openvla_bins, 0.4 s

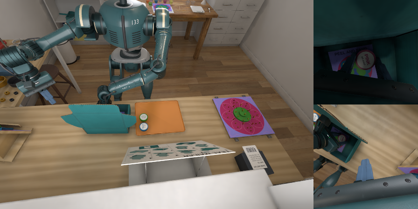R -469 -16 628, 12 71 69, -67 57 -47, 0. L -295 107 820, -16 79 59, -95 -29 13, 52. Base. Camera 774, 6 -59 -80

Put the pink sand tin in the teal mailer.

128 128 128 128 128 128 0 128 130 131 128 128 128 106 128 128 128
